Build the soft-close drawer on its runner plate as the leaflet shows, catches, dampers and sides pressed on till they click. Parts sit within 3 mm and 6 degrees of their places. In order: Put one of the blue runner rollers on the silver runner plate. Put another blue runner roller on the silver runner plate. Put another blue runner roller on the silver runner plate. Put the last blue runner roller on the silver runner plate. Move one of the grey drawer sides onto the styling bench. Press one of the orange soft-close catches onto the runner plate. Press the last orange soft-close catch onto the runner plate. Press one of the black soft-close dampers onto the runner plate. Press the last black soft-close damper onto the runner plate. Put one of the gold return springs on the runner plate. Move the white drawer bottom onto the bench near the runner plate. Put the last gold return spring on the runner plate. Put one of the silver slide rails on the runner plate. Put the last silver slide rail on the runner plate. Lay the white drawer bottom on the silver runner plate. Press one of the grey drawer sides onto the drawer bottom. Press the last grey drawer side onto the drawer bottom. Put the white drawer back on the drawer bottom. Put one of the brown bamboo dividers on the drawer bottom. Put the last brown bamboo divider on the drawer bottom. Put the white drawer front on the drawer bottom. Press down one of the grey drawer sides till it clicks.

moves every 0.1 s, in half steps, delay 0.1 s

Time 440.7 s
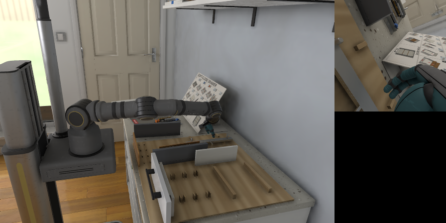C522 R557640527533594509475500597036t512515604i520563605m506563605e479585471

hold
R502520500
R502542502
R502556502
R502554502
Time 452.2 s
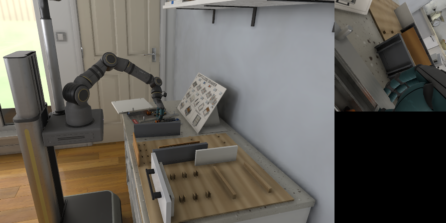C522 R487642582481598488543497410018t512524604i520555605m506555605e416561587

R500498498502500500500
R502500496506502503500
R501502494513502507500
R503504494517502508500
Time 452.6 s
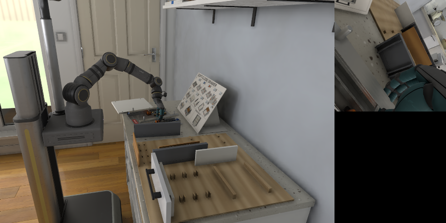C522 R487642582481598490542499409018t512524604i520555605m506555605e416561587

R503506494519502510500
R503506494519502510500t504523491m498489496
R503506492521502510500
R503506492521502510500
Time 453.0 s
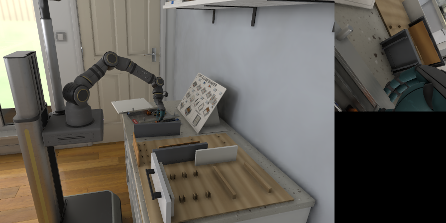C522 R487644581476597499541510409018t512524604i520555605m505555605e418559584

R503506492519502510500
R501508494515500506500
R502510496
R502512498504500502500
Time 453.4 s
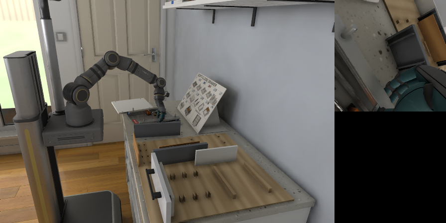C522 R487645581471595509540520411018t513524604i520555605m504555605e421558581

R502512498
R500512500
R500512500t501523491
R498510502
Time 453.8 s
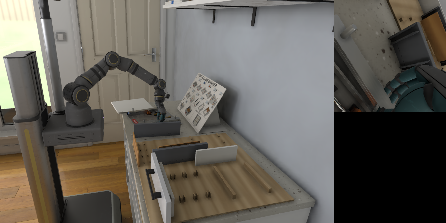C522 R487647581471595510540521411018t513524604i520555605m504555605e422558580

R496508504
R495506507494500497500
R495506507485500492500
R497506506481500492500
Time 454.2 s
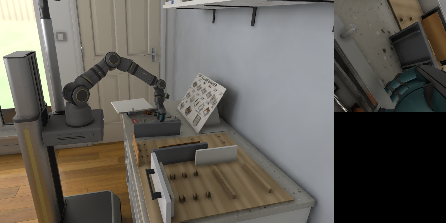C522 R487648581472595509540520410018t513524604i520555605m504555605e422559581

R500506504483500492500
R500506502487500495500
R498506500
R496506498496500498500
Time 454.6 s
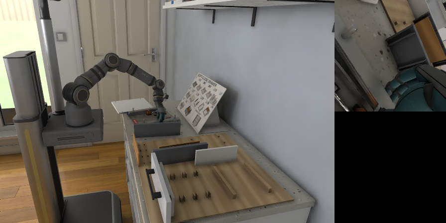C522 R487648582475597500540510409018t512524604i520555605m504555605e420561584

R496508498496500498500
R496508500492500497500t501523491m501490496
R498508500487500495500
R502498498502500500500
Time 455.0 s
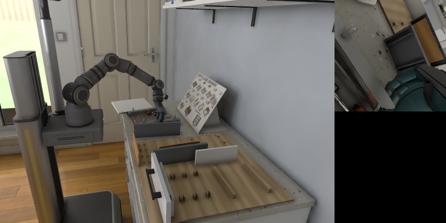C522 R487648582477597497540507409018t512524604i520555605m505555605e419561585

R502498498
hold
hold
hold
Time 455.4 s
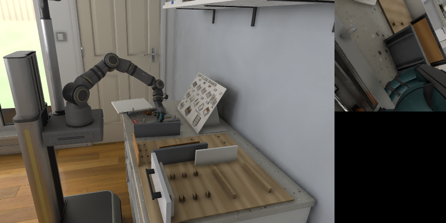C522 R487647582477597499540508409018t512524604i520555605m505555605e419561585

hold
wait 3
R502490500
R502480500
R504470500
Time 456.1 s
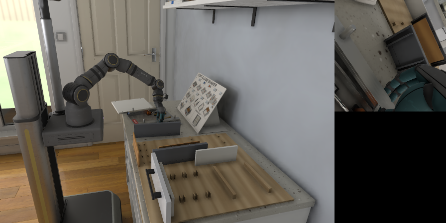C522 R487647582476597499540509409018t512524604i520555605m505555605e419561585

R504468498
R504474498
hold
hold
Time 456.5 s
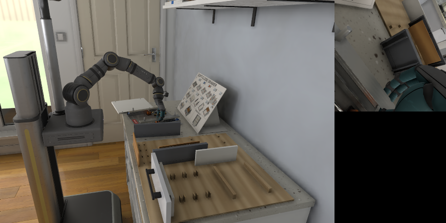C522 R487643582477597499540509409018t511524604i520555605m506556605e418559584

hold
hold
hold
R500502498506500501500
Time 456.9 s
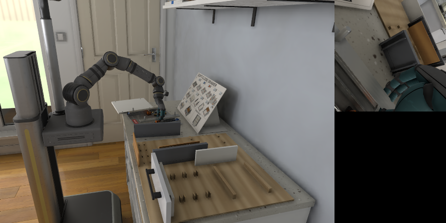C522 R487643582477597499540509409018t511524604i520555605m506556605e418559584

R500506496510500503500
R499510494517500504500
R499512492517500504500
R499514494514500502500
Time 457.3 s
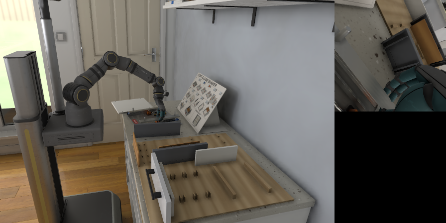C522 R487643582475597503540513409018t511524604i520555605m506556605e419558583

R500514496508500503500
R502514498
R500514498
R502512498
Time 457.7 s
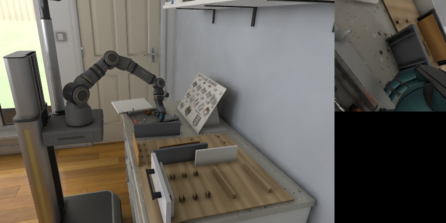C522 R487646581474596508540519410018t511524604i520555605m506556605e420558581

R500512498t503522492i498487495
R498508502
R497506506500500498500
R497502506491500495500
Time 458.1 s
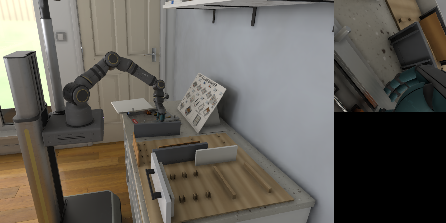C522 R487648581473596509540519410018t511524604i520555605m506555605e421559581

R499500506485500492500
R500500504483500492500
R502500502485500492500
R500500500489500495500
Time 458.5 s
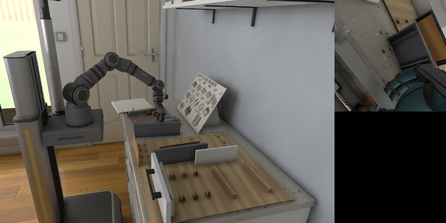C522 R487649582477597503540513409018t512524604i520555605m506555605e419560584

R498500498492500497500
R498500498494500497500
R496500498
R498500498493500495500
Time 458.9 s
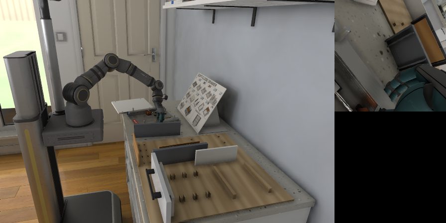C522 R487649582479598498540507409018t512524604i520555605m506555605e418562586

R498500500489500495500
R500500500487500495500
R502500502489500495500
hold
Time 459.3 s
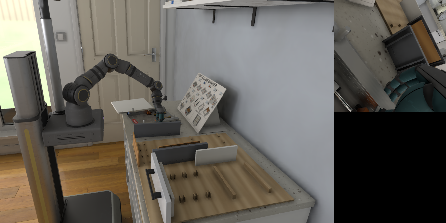C522 R486649582481598493540501409018t511524604i520555605m506555605e417563587

hold
hold
hold
R500498498t502512497i499494498m499494498
R500496498t501500500i500499500m500499500
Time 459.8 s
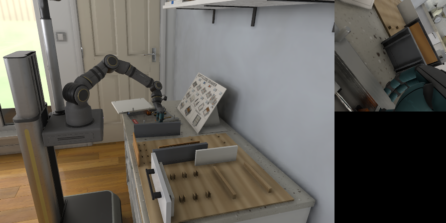C522 R487649582483598490540498409018t511524604i520555605m506555605e417564588

Rt500499500i500501500m500501500
R500494500t500498500i500502500m500502500
R500484500t500498500i500502500m500502500
R500470500t500497500i500502500m500502500
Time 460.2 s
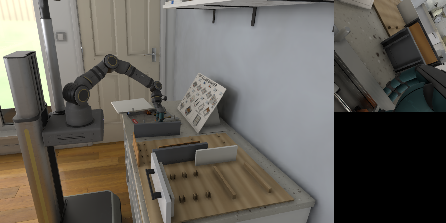C522 R487649582483598490540498409022t511523604i520557605m506557605e417564588

R500454498t500496500i500503500m500503500
R500446498i500502500m500501500
R500456498i500501500m500501500
R500472498t501499500
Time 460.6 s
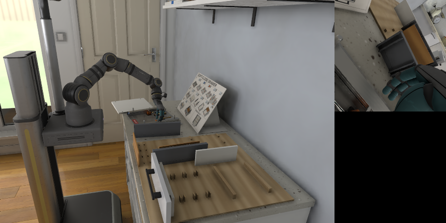C522 R487643582483598491540498409028t511519604i520560605m506560605e416561587

hold
hold
Ri500501500
hold
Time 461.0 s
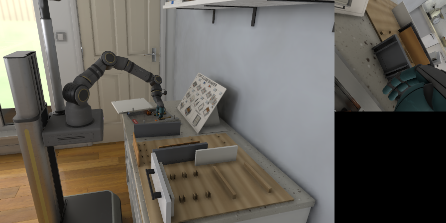C522 R487640582483598490540498409029t512519604i520560605m506560605e415559586

hold
Rt500496501i500504501m500502500
Rt500488502i499513502m500509502
Rt500479501i498520501m499520502
Rt501477499i498524498m498524500
Rt501481497m498520499
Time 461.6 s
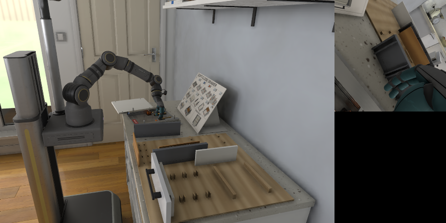C522 R487640582483598490540498409049t512508606i520572607m505568607e415559586

Rm499513498
hold
hold
hold
